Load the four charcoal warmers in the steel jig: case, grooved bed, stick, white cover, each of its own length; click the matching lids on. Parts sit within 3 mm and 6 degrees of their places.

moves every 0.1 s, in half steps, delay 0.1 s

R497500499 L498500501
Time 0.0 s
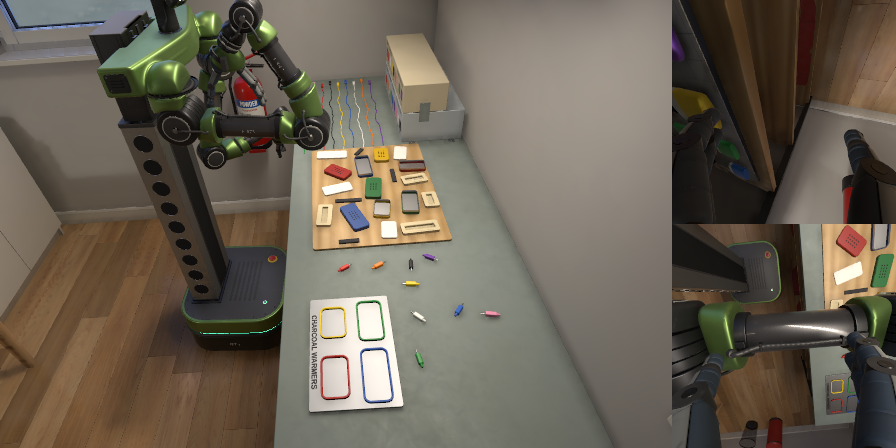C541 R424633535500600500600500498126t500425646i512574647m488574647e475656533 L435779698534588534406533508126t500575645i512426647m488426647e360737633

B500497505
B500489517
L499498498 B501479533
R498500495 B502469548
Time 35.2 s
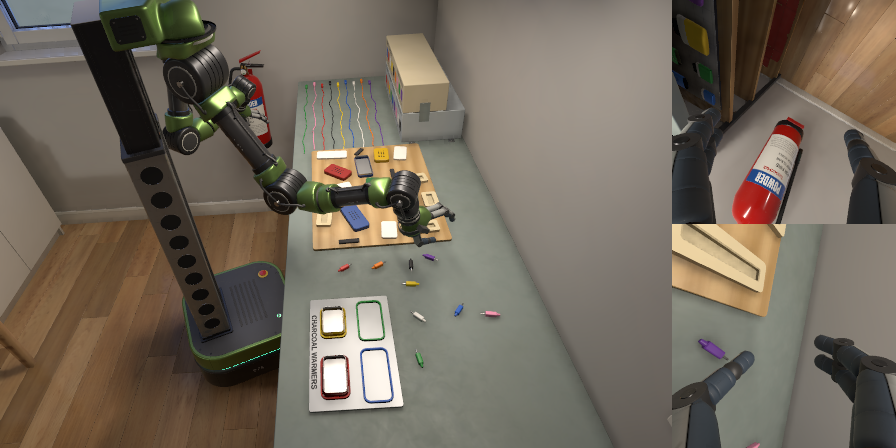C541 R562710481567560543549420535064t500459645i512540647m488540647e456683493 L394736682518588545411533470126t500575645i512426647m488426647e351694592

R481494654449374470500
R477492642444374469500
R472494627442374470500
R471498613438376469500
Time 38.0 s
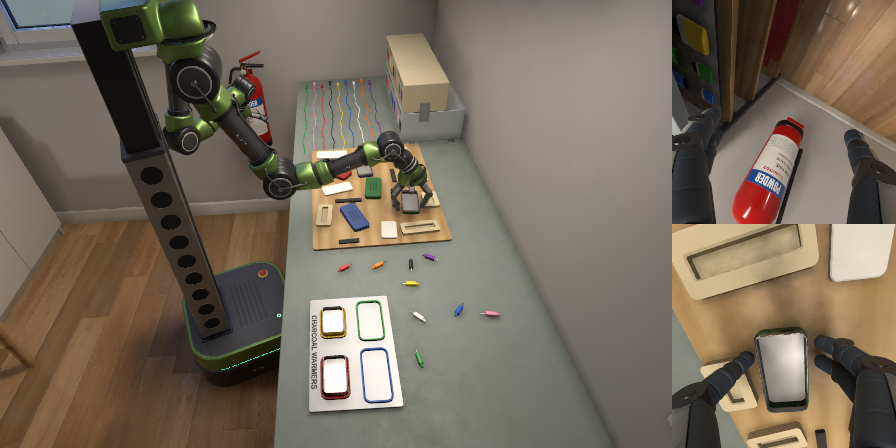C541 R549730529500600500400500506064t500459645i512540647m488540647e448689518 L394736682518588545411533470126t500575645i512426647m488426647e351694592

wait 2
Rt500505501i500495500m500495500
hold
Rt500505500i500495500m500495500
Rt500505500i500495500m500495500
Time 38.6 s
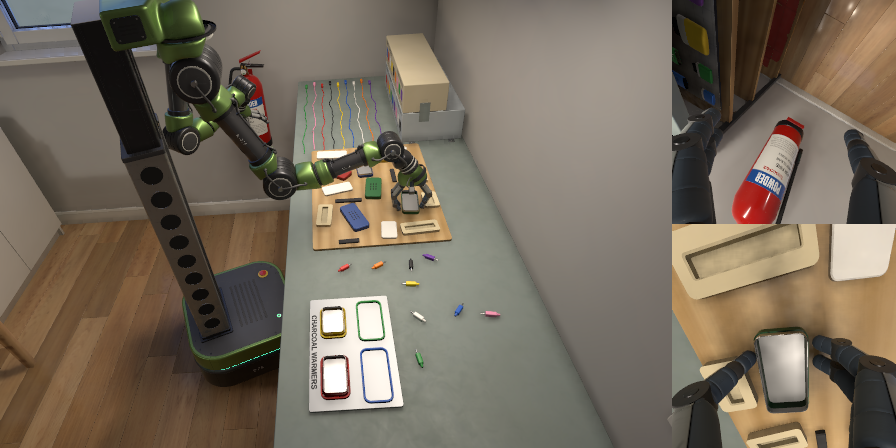C541 R549730529500600500400500506058t500462646i512537647m488537647e448689518 L394736682518588545411533470126t500575645i512426647m488426647e351694592

Rt500507498i500495499m500495499
Rt500520495i500485497m500486497
Rt500531489i500476494m500477494
Rt500530490i500475494m500476494
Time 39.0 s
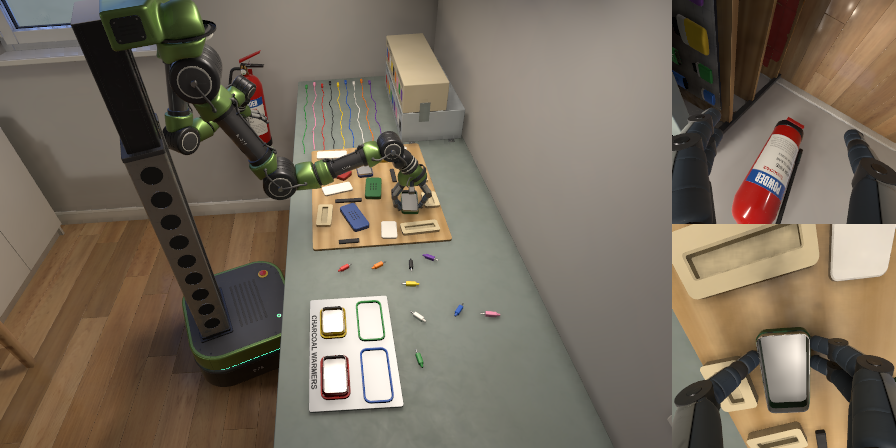C541 R549730529500600500400500506050t500467645i512534646m488534646e448689518 L394736682518588545411533470126t500575645i512426647m488426647e351694592

R497498499t500527491
R497498499t500522494i500480496m500480496
R497490499t500519495i500483496m500483497
R497482499t500517496i500484497m500484497
R498468501504506501500t500516497i500485497m500485497
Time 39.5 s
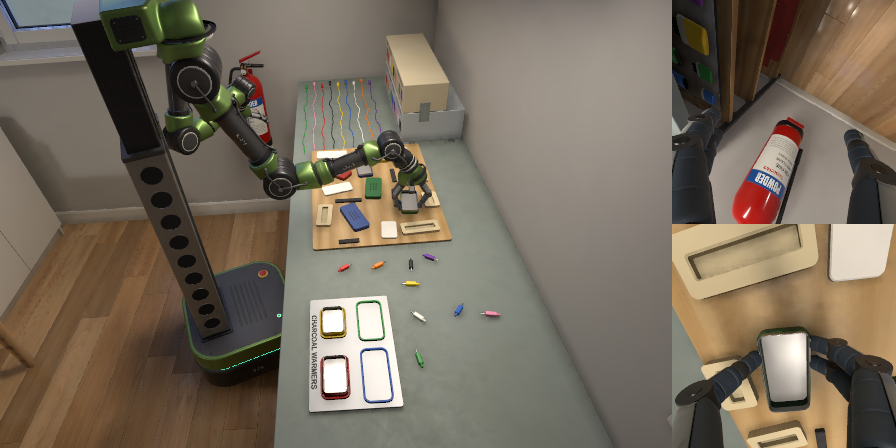C541 R549729529500600500400500506048t500468644i512534646m488533646e448689518 L394736682518588545411533470126t500575645i512426647m488426647e351694592

R501456502515518499500t500515497i500486497m500486497
R503444501530538502500t500514497m500487497
R504434501546560504500i500487498m500488498
R507432495563582509500t500513498i500488498
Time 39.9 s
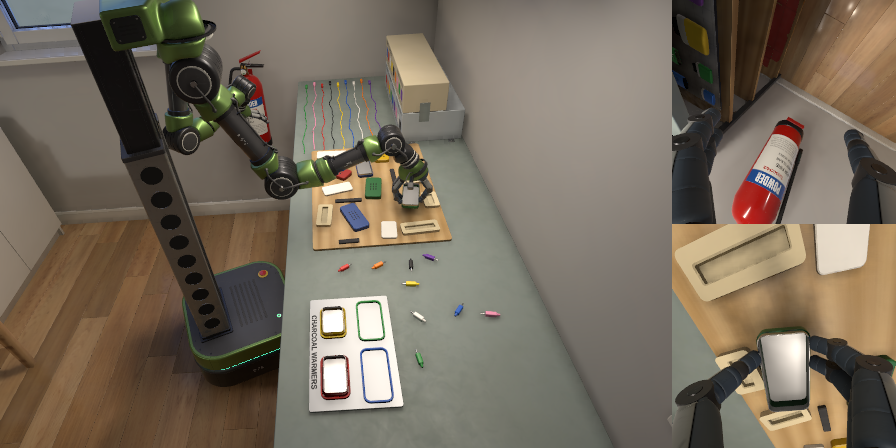C541 R550722530500600510402498518049t500468645i512533646m488533646e449689518 L394736682518588545411533470126t500575645i512426647m488426647e351694592

R509434490573600514500
R512444481579612518500m500489498
R517458470578618523500
R520474456576622528500t500513497i500489498m500490498
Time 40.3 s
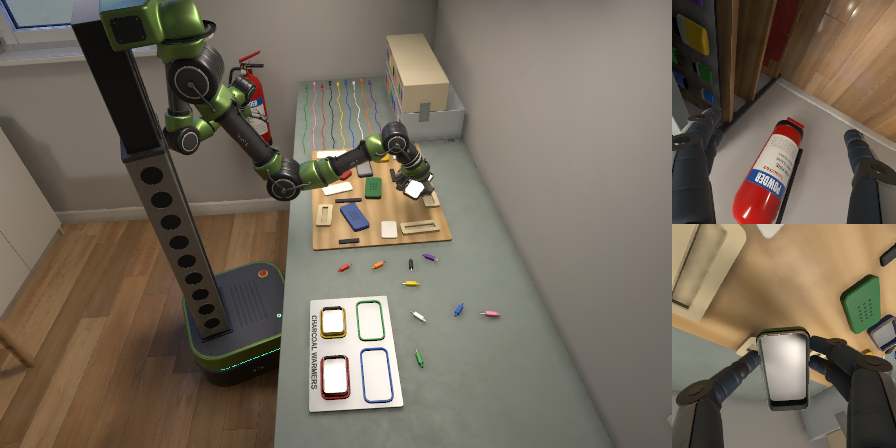C541 R551712529509588546426475562049t500467645i512533646m488533646e452687514 L394736682518588545411533470126t500575645i512426647m488426647e351694592

R523486441572626529500t500512497i500490498
R524494425568628530500t500511498m500491499
R524500408565630532500m500491498
R524504391560632531500
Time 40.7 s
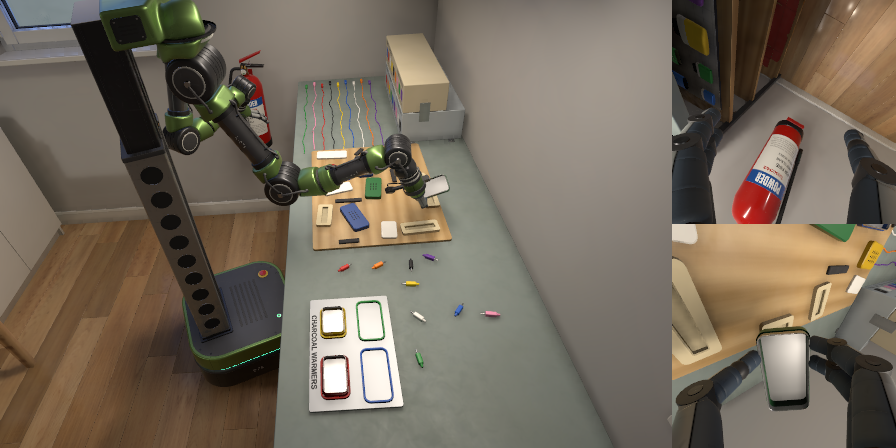C541 R556710520536569563484438577049t500467645i512533646m488533647e452687509 L394736682518588545411533470126t500575645i512426647m488426647e351694592

R522504373556634531500
R517502358551636528500
R509500343547638525500
R501498334544638520500
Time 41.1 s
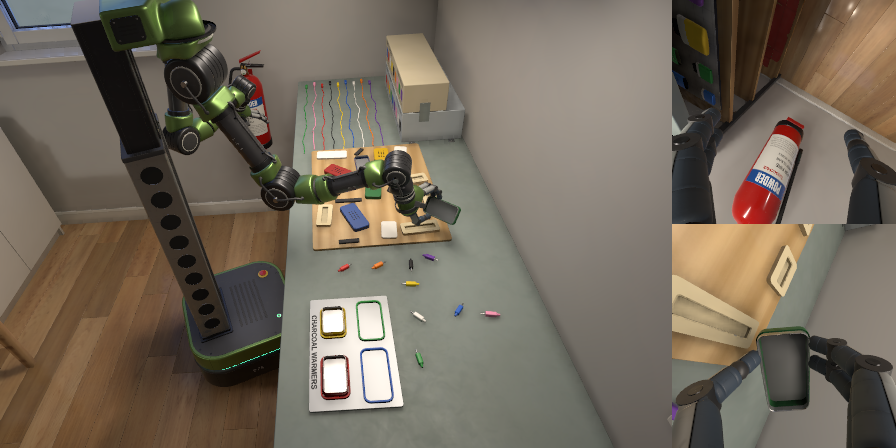C541 R561710496570560539549420535049t500467645i512533646m488533646e451687502 L394736682518588545411533470126t500575645i512426647m488426647e351694592

R491496329542638517500
R482494326540636511500
R469494326539634507500
R457492328539634503500
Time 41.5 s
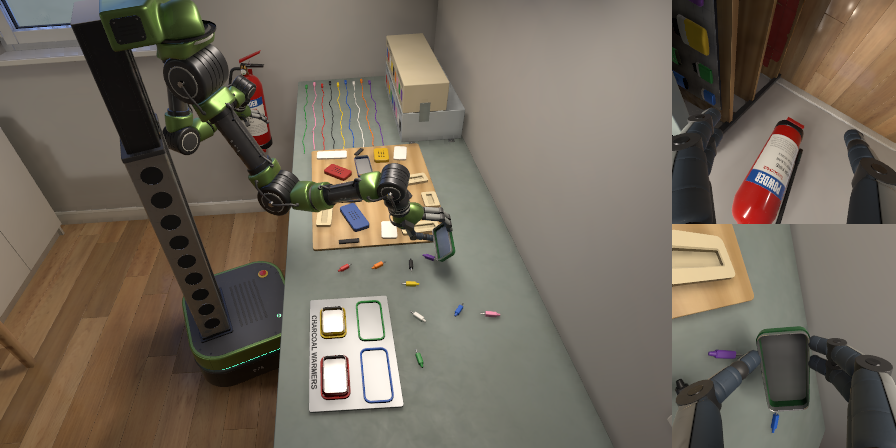C541 R560710471579561501560423480049t500467645i512533646m488533646e450687498 L394736682518588545411533470126t500575645i512426647m488426647e351694592

R448490332540636500500
R435490338543638495500
R423492347546638492500
R414496361549638489500
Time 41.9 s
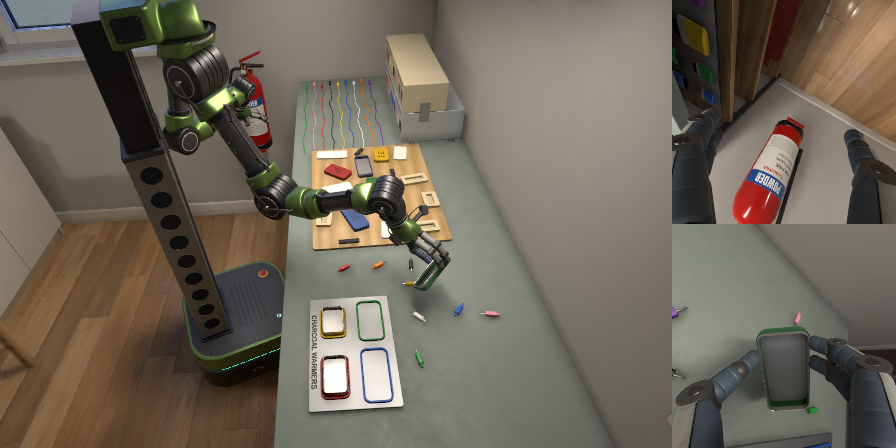C541 R552709443563566460525434429049t500467645i512533646m488533646e449686492 L394736682518588545411533470126t500575645i512426647m488426647e351694592

R404498377555638487500
R401504398559636487500
R398510418563634486500
R400526441567632486500
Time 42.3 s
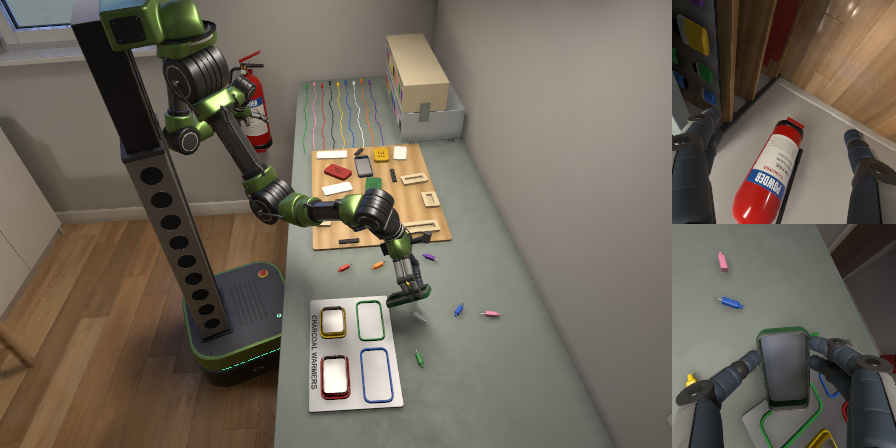C541 R537710422530579446459459418049t500467645i512533646m488533646e447686487 L394736682518588545411533470126t500575645i512426647m488426647e351694592

R403548461572630487500
R412562481574622488500
R422562496573610491500
R436548506565594491500
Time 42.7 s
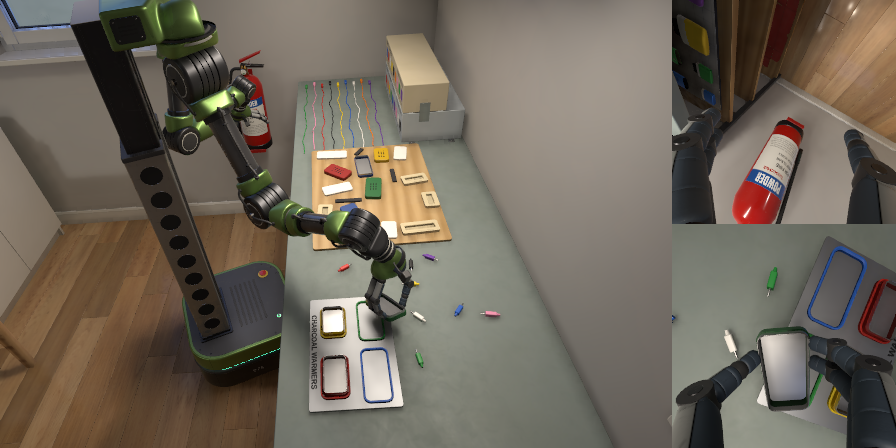C541 R521718416504595469411489456049t500467645i512533646m488533646e443686482 L394736682518588545411533470126t500575645i512426647m488426647e351694592

R451528511554574495500
R468512512537550497500
R482502509523528498500
hold
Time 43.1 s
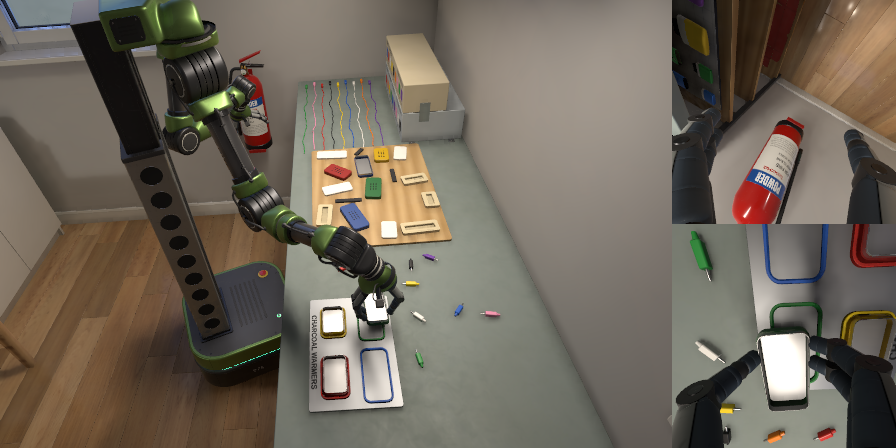C541 R514723418500600499400500495049t500467645i512533646m488533646e439687480 L394736682518588545411533470126t500575645i512426647m488426647e351694592

hold
hold
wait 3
R491502486
R483508472501498502500
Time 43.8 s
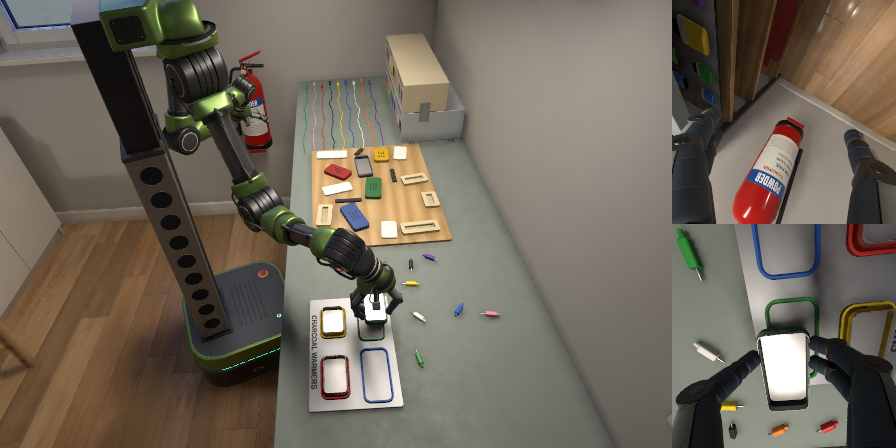C541 R513723418500600500400500497049t500467645i512533646m488533646e439687480 L394736682518588545411533470126t500575645i512426647m488426647e351694592

R480516467
R481520471501498502500
R487520481
R492518490
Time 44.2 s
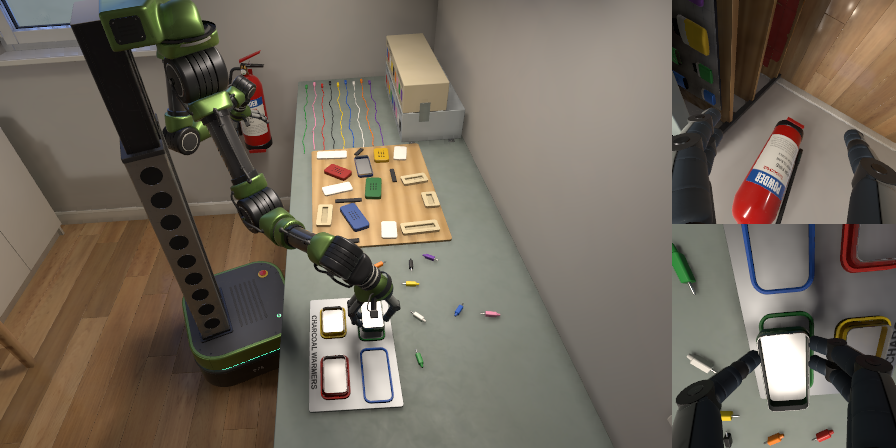C541 R511726413499600501400499496049t500467645i512533646m488533646e439685477 L394736682518588545411533470126t500575645i512426647m488426647e351694592

R495514498
R498512501
R498508501
R498506501
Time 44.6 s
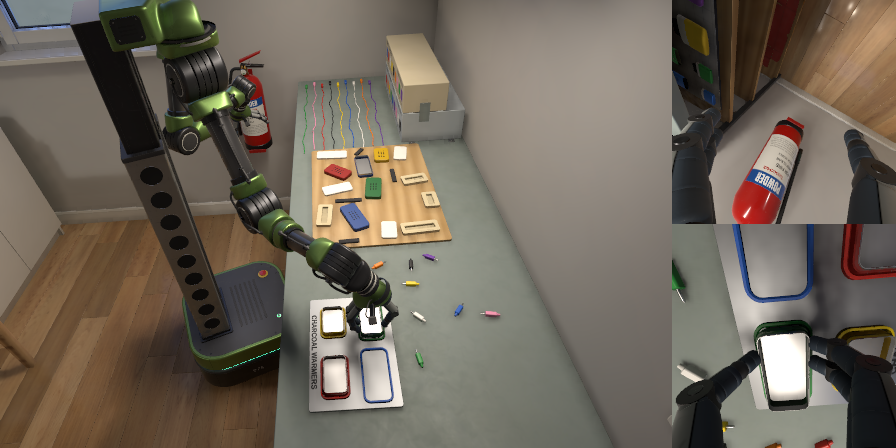C541 R510728413499600501400499495049t500467645i512533646m488533646e439685477 L394736682518588545411533470126t500575645i512426647m488426647e351694592

hold
hold
Rt500509499i500492499m500493499
R498500501t500503500i500497500m500498500
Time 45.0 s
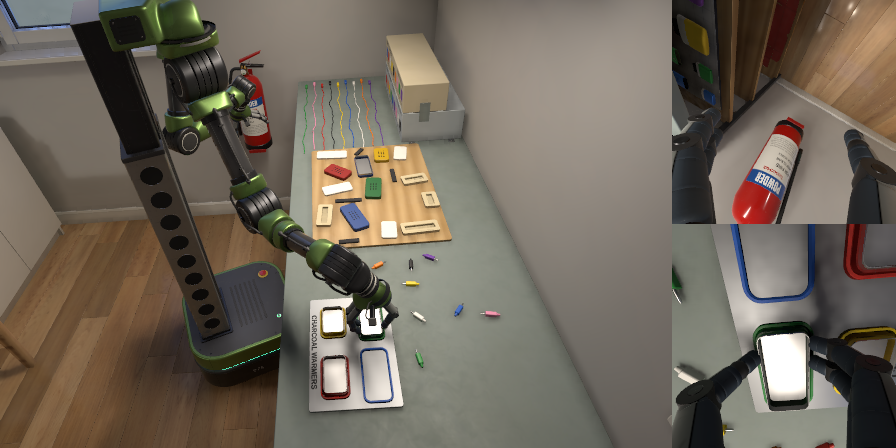C541 R510729413499600501400499495049t500467645i512533646m488533646e439686477 L394736682518588545411533470126t500575645i512426647m488426647e351694592

Rt500499500i500501500m500501500
Rt500498500i500502500m500502500
Rt500497500i500503500m500503500
Rt500496500i500504500m500504500
R498494501t500494500i500505500m500505500
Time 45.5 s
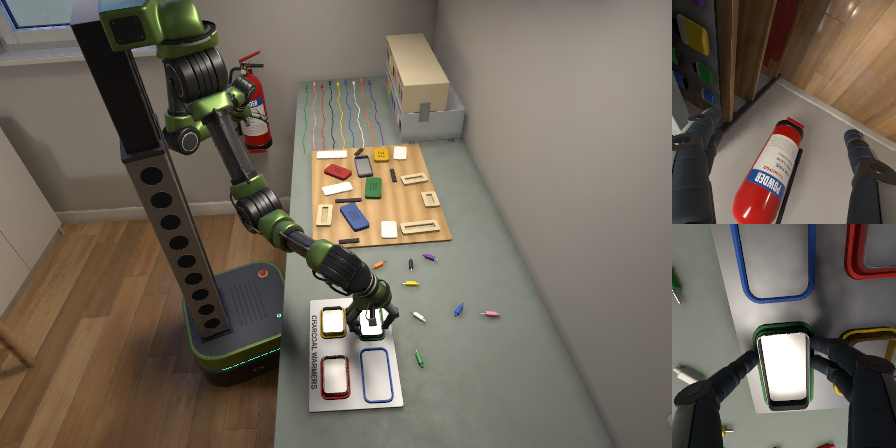C541 R510730412499600501400499495055t500464645i512536647m488536647e439686477 L394736682518588545411533470126t500575645i512426647m488426647e351694592

R499488503500498500500
R506470504494490500500
R515450507485478501500
R537430514470456505500m500501500
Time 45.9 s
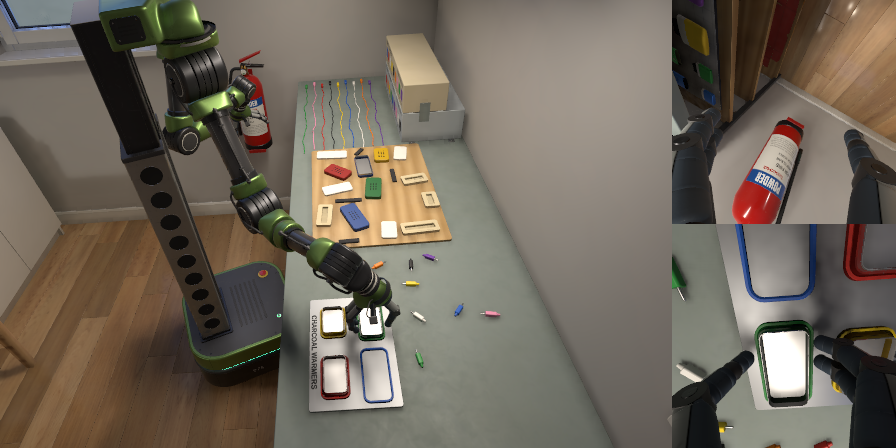C541 R511727413498600499400498493064t500459645i512540647m488540646e439685477 L394736682518588545411533470126t500575645i512426647m488426647e351694592

R558422526455432506500
R583426542441406508500
R600440559434388511500
R610454579432376512500
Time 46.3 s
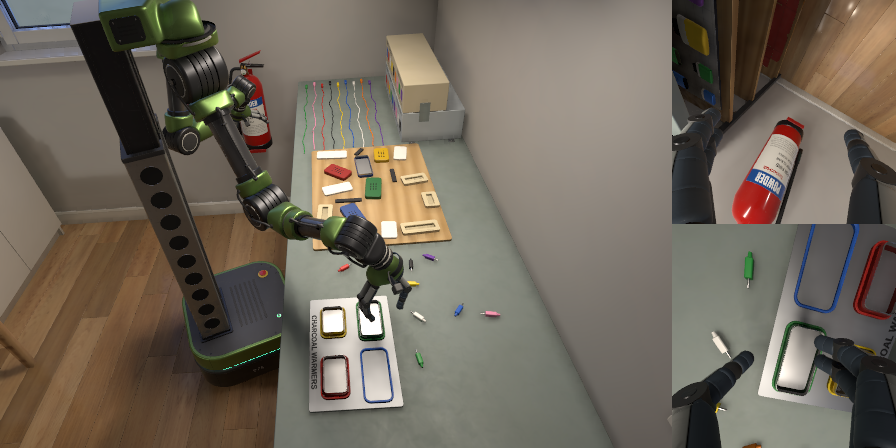C541 R521716416500596474411489457064t500459645i512540647m488540646e443685479 L394736682518588545411533470126t500575645i512426647m488426647e351694592

R615466599434370511500
R611476619438366512500
R608484633443366512500
R598490647448370510500
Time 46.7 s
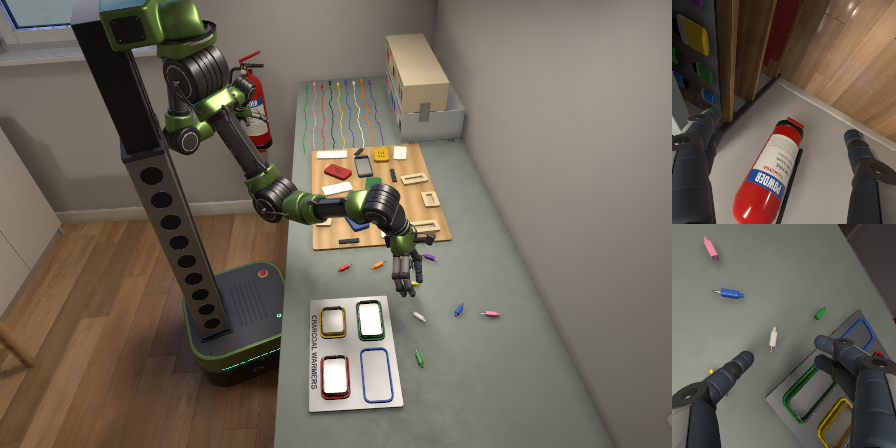C541 R542710434528580447468456416064t500459645i512540647m488540646e450685489 L394736682518588545411533470126t500575645i512426647m488426647e351694592

R588494655454374508500
R576498664458380507500
R567500667462382507500
R554502672466386506500
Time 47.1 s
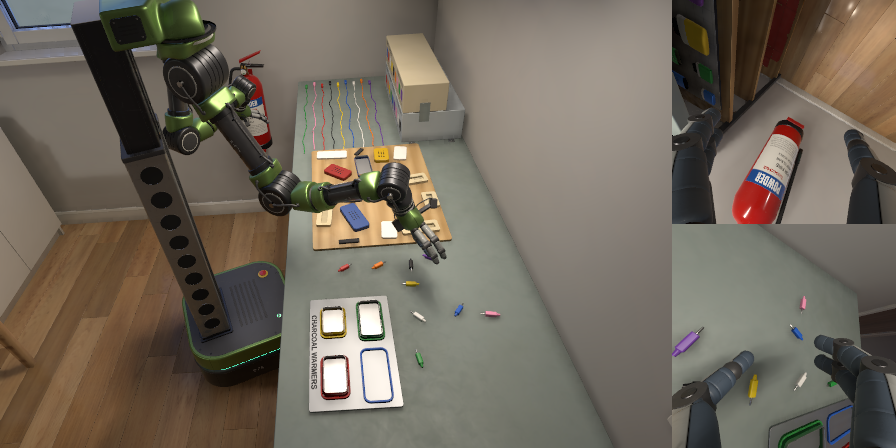C541 R555710456555571456520437425064t500459645i512540647m488540646e451686496 L394736682518588545411533470126t500575645i512426647m488426647e351694592

R544502673467388503500
R532502678468392501500
R522500679470392498500
R512500679471394498500
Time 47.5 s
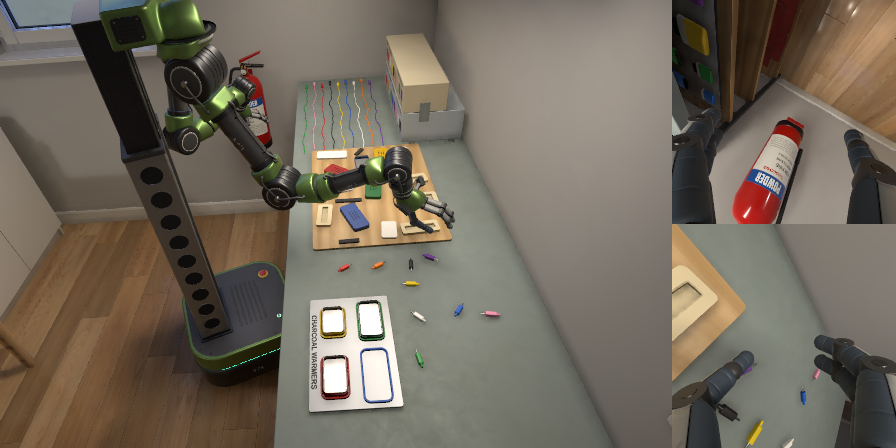C541 R563710484573566483558427463064t500459645i512540647m488540646e452687503 L394736682518588545411533470126t500575645i512426647m488426647e351694592

R502500680471394496500
R491500680470394494500
R482500679469392492500
R472498676469392490500
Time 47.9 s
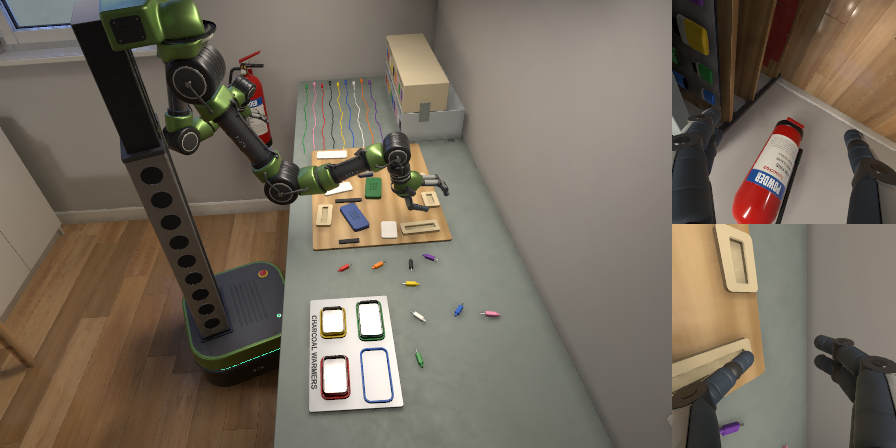C541 R564710514574565517563424513064t500459645i512540647m488540646e451688510 L394736682518588545411533470126t500575645i512426647m488426647e351694592

R463498675468390488500
R453496675467388484500
R443494672464384483500
R430494666461378480500
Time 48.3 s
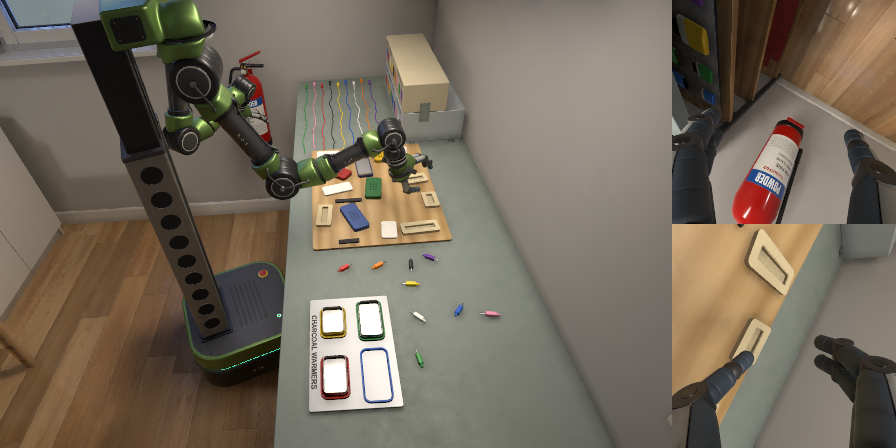C541 R556710547556566550529428563064t500459645i512540647m488540646e450688519 L394736682518588545411533470126t500575645i512426647m488426647e351694592

R422494660458374477500
R412496651453370475500
R404500641447368472500
R400504623443366472500
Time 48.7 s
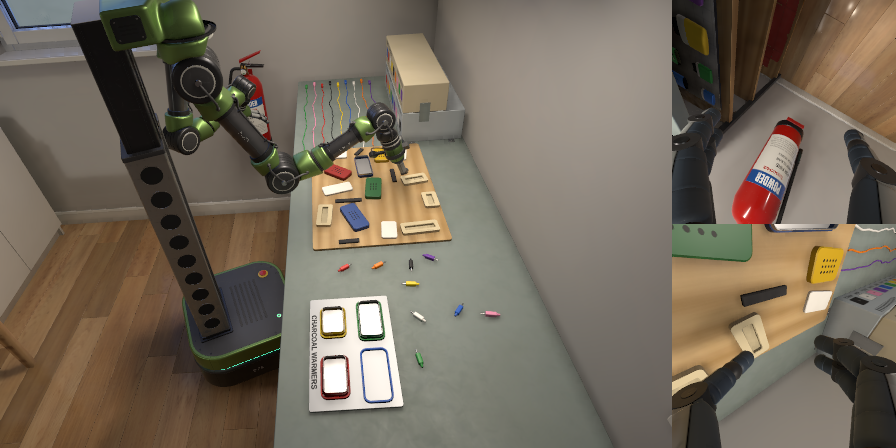C541 R545710569528574561476444579064t500459645i512540647m488540646e448689524 L394736682518588545411533470126t500575645i512426647m488426647e351694592

R398514607439366471500
R402530587434368471500
R404546571432372471500
R413546553433382473500
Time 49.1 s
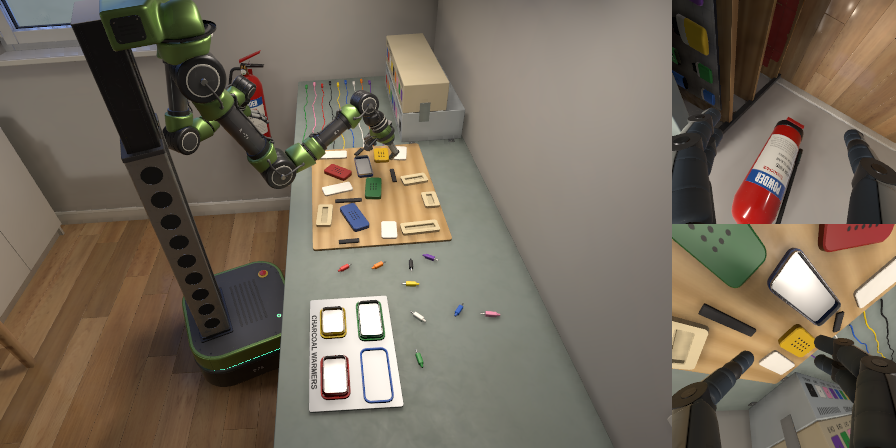C541 R528713586501590543418477552064t500459645i512540647m488540646e444689532 L394736682518588545411533470126t500575645i512426647m488426647e351694592

R424540538437394478500
R441524524446416481500
R456512514457436486500
R472504506473460491500
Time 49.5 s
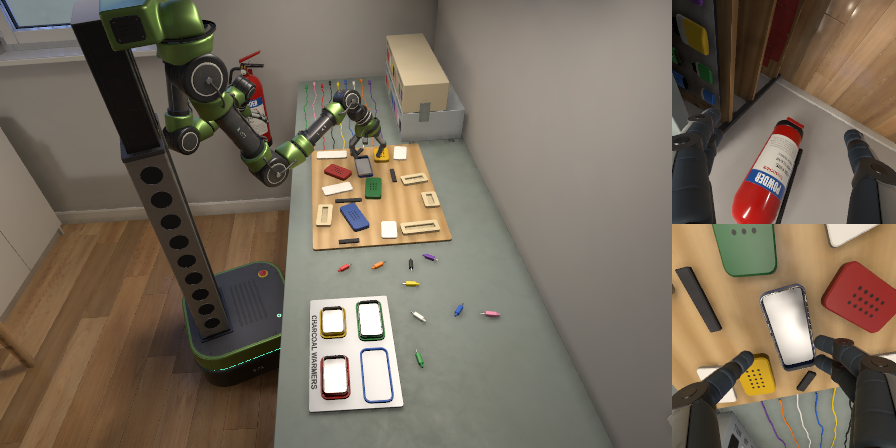C541 R516720592498600509400498503064t500459645i512540647m488540646e437691535 L394736682518588545411533470126t500575645i512426647m488426647e351694592

hold
hold
hold
hold
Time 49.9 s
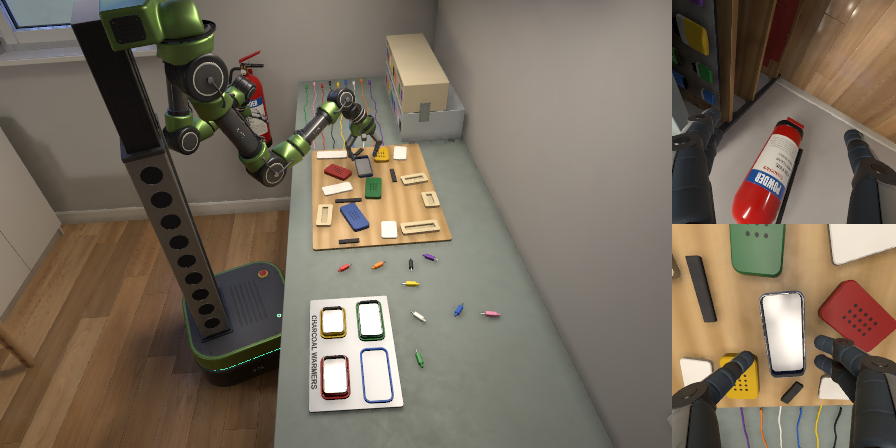C541 R514720592501600500401501490064t500459645i512540647m488540646e435691536 L394736682518588544411533470126t500575645i512426647m488426647e351694592

hold
hold
hold
R499498496
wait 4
R497520499
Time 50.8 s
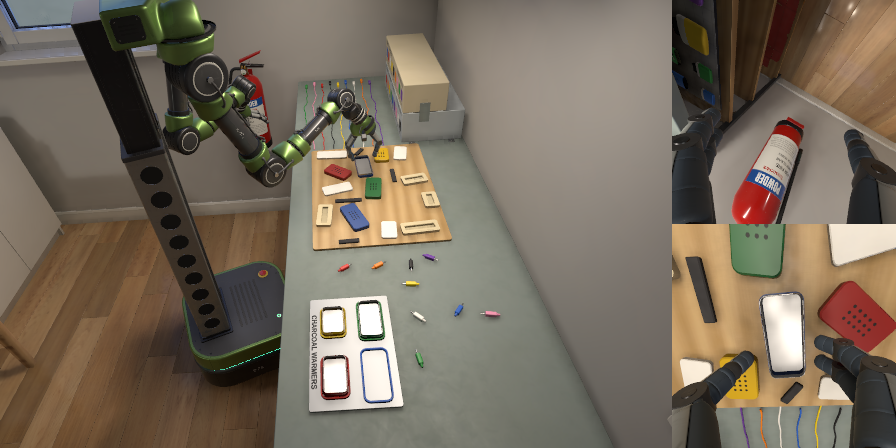C541 R514720592500600500401500490064t500459645i512540647m488540646e435691536 L394736682518588545411533470126t500575645i512426647m488426647e351694592

R497538499
R497550497
R497546499
R497536499
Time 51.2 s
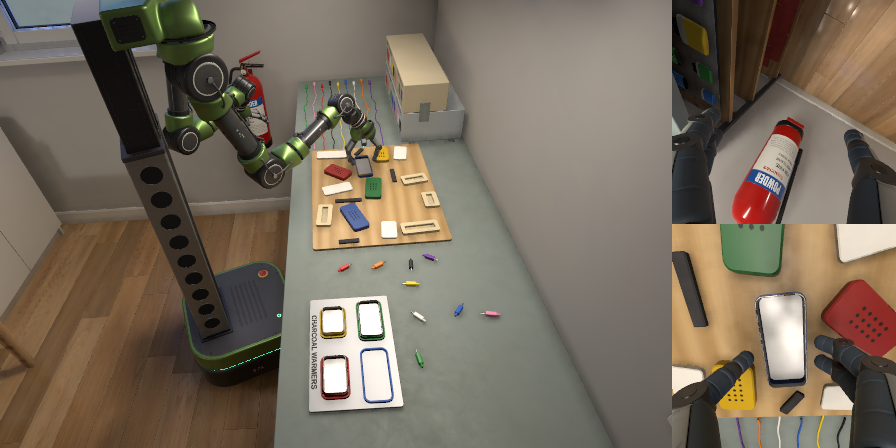C541 R514726592500600500401500490064t500459645i512540647m488540646e434692535 L394736682518588544411533470126t500575645i512426647m488426647e351694592

R497526499
hold
hold
hold
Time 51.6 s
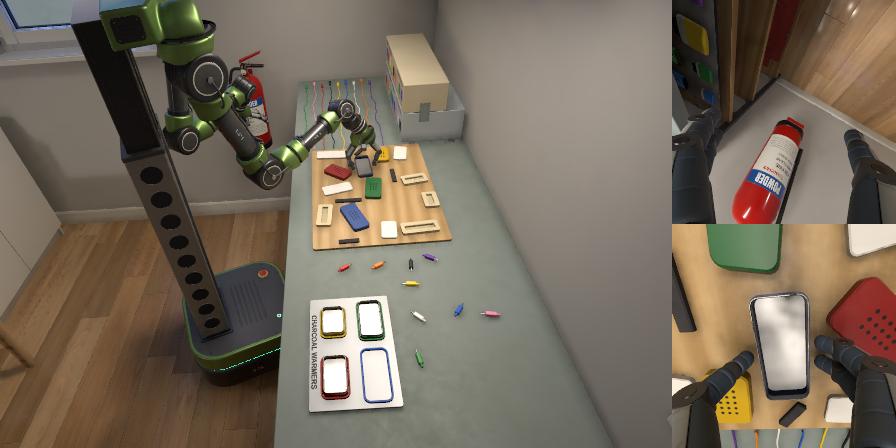C541 R514730592500600500401500490064t500459645i512540647m488540646e433692534 L394736682518588545411533470126t500575645i512426647m488426647e351694592

hold
Rt500504500i500496500m500496500
Rt500505500i500495500m500495500
Rt500505500i500495500m500495500
Rt500505500i500495500m500495500
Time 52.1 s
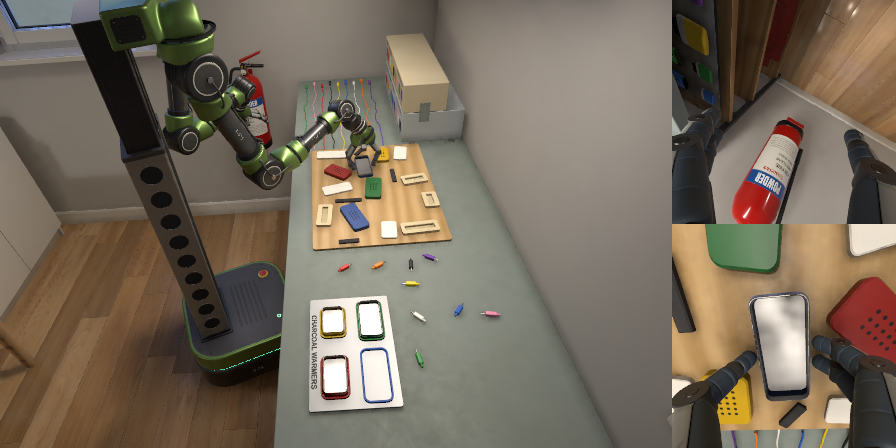C541 R514730592501600500401500490057t500462645i512537647m488537647e433692534 L394736682518588544411533470126t500575645i512426647m488426647e351694592

Ri500498500m500498500
Rt500516497i500488498m500488498
Rt500528491i500478495m500479495
Rt500532488i500474493m500474493
Rt500526491i500477494m500478494
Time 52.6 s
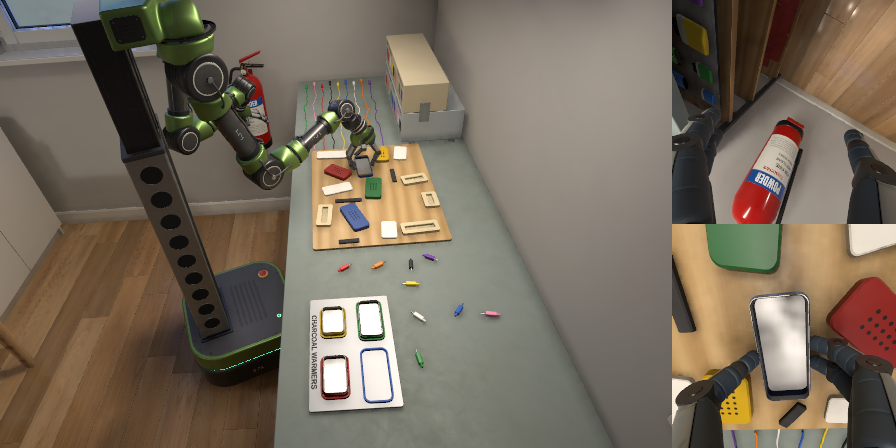C541 R514730592501600500401501490048t500468644i512533646m488533646e433692534 L394736682518588545411533470126t500575645i512426647m488426647e351694592

R499500498t500523493i500480495m500480495
R499496498t500519495i500482496m500483496
R497488499t500516496i500484497m500485497
R499476498501502502500t500515497i500485497
R508462497508512504500t500514497i500486497m500486497
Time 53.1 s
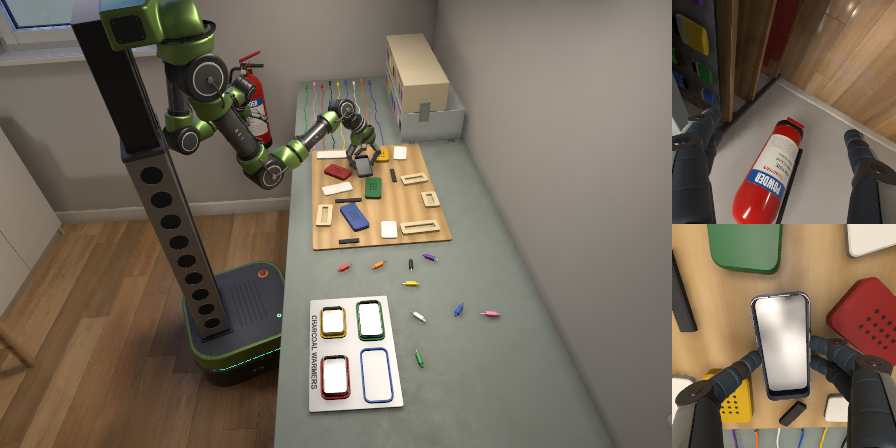C541 R514729592500600500400500490048t500468644i512533646m488533646e433692534 L394736682518588544411533470126t500575645i512426647m488426647e351694592

R519448495517524507500m500487498
R538438488531546510500t500513498i500487498
R556432480544568516500
R577436466554592521500
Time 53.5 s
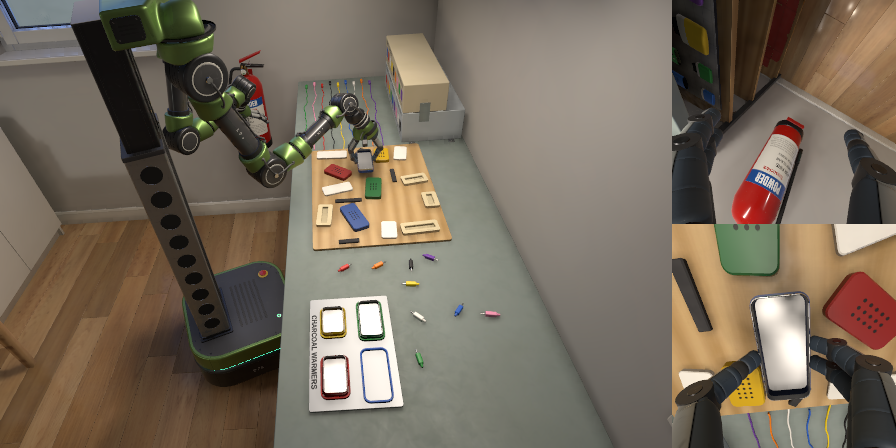C541 R516722592498600508400498501049t500467645i512533646m488533646e436691535 L394736682518588544411533470126t500575645i512426647m488426647e351694592

R591444452560608525500i500489498m500489498
R600458436561618529500t500513497i500490498m500490498
R605470419560624529500t500512497m500491498
R605480402556626531500t500511498i500491499
